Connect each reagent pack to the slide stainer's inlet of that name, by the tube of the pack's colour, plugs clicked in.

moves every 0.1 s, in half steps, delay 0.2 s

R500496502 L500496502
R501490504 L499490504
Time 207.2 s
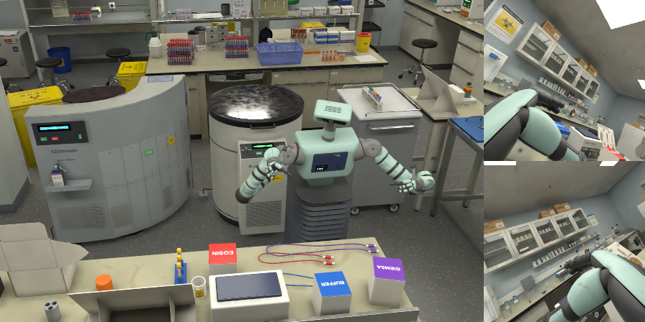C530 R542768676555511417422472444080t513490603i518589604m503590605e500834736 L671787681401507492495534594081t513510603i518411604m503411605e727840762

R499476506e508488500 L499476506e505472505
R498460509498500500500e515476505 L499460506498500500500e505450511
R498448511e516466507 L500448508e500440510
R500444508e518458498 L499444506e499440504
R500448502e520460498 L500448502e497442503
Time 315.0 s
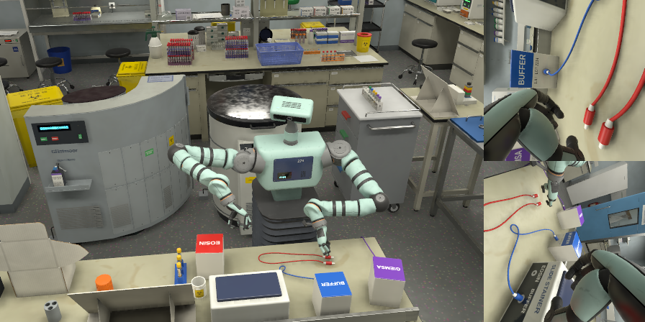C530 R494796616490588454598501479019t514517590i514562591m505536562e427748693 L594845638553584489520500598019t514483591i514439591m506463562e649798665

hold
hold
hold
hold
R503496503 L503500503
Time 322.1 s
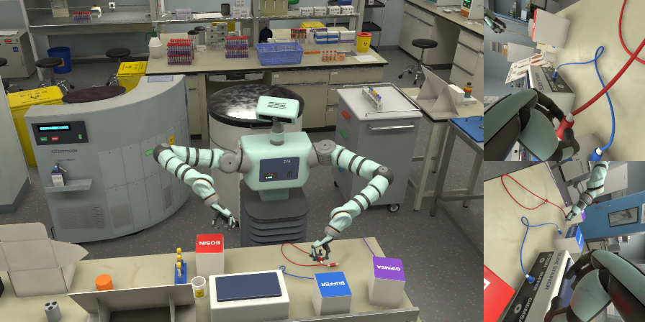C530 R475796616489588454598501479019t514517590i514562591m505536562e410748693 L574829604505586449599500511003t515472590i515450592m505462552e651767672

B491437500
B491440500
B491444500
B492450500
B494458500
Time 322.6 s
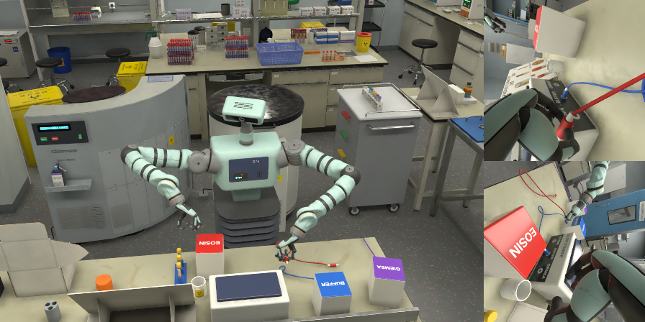C530 R440796617490588455598500479019t514517590i514562591m505536562e376749693 L539829604506586449599500511003t515472590i515450592m505462552e617767672

B495468499
B497479500
hold
hold
hold
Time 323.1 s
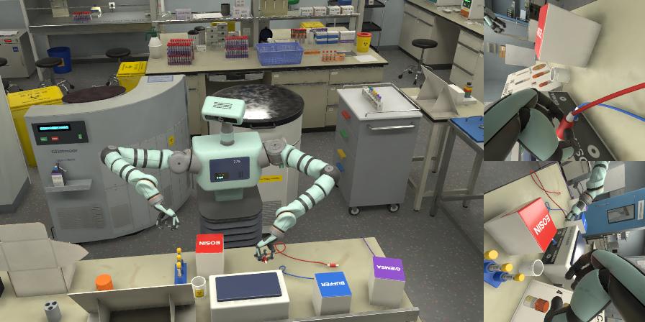C530 R421796617490588454598500479019t514517590i514562591m505536562e355750693 L521828605506586449599500511003t515472590i515450592m505462552e596767673

hold
hold
hold
hold
hold
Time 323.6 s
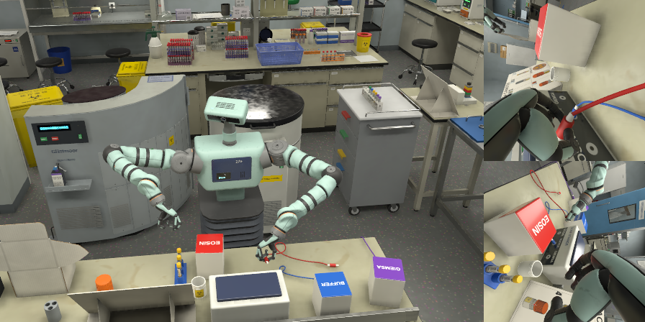C530 R423796617490588454598501479019t514517590i514562591m505536562e355749693 L522829605506586449599500511003t515472590i515450592m505462552e595767672

hold
L506504488
L505510474
L502512473
L501510477
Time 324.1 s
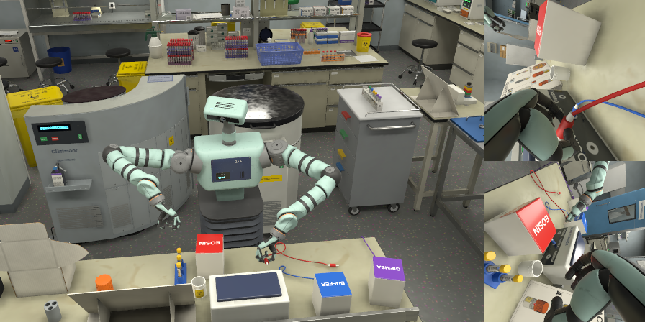C530 R423796617490588454598501479019t514517590i514562591m505536562e355749693 L522830602506586449599500511003t515472590i515450592m505462552e595767672

hold
L502498500t501479487i505522482
hold
hold
hold
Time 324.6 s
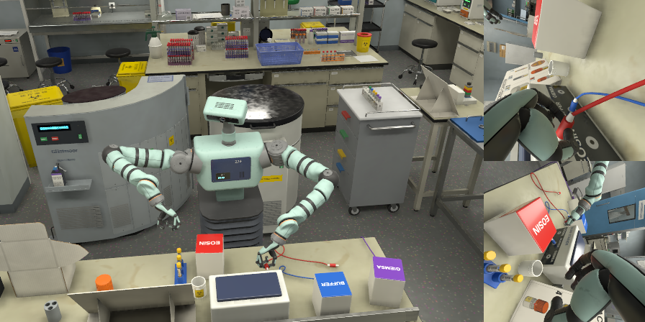C530 R422796617490588454598501479019t514517590i514562591m505536562e355749693 L522832598506586449599500511003t514472590i515450592m505462552e593769670

hold
Lt505480488
hold
hold
hold
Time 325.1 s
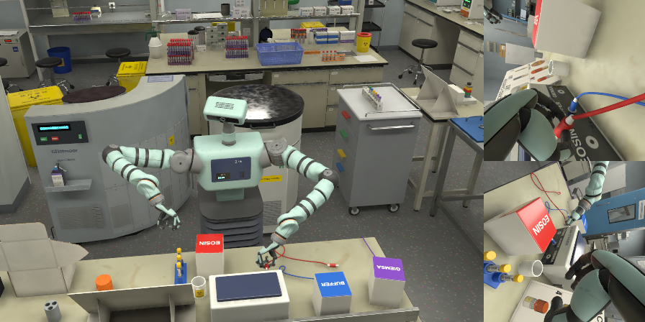C530 R422796617490588454598501479019t514517590i514562591m505536562e355749693 L523832598506586449599500511003t511472589i516450592m505462552e593769670

L500522498508496500500
L497548495515492503500
L497558495517490502500
L499558494517490502500
L500548490511492502500
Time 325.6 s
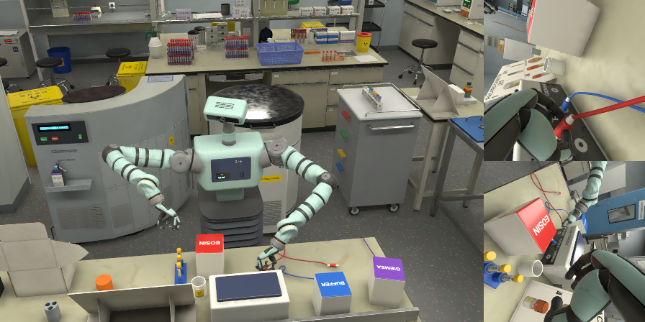C530 R422796617490588454598501479019t514517590i514562591m505536562e355749693 L522839597506590456599500515003t511472589i516450592m505462552e590773668

L501538487506494501500
L503522485
L503510485t506480489
L502502491
hold
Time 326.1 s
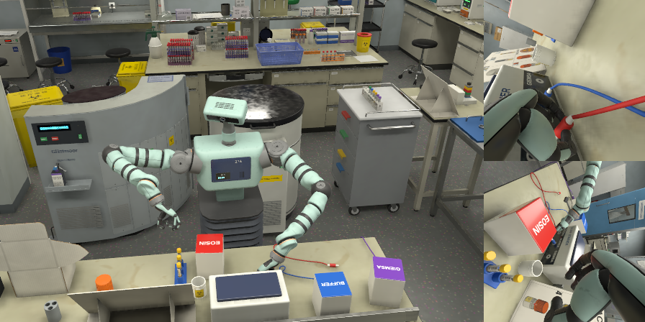C530 R422796617490588454598501479019t514517590i514562591m505536562e355749693 L522850594508593464598500521003t511472589i516450592m505462552e585781665

L500496502
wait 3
L502498502
L504498501
L504498499
L503496497t507480489i505521482
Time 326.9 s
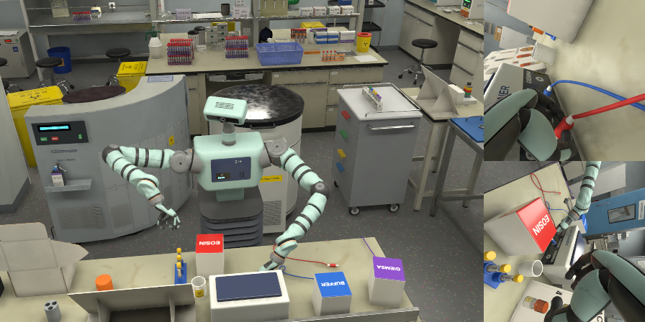C530 R422796617490588454598501479019t514517590i514562591m505536562e355749693 L522851592508593464598500521003t512472589i516451592m505462552e583782665

L503496495
L501496496
L501494494
L503494493
L503494495
